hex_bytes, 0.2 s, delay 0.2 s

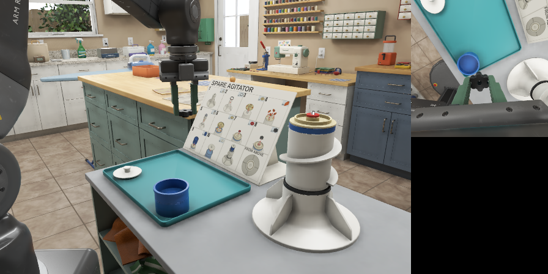R -54 176 756, 0 100 0, 97 0 25, 33. Base. Camera 437, -1 31 95, 100 2 0

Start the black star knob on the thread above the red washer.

5C79C273B7FB7F63E7C12800800800
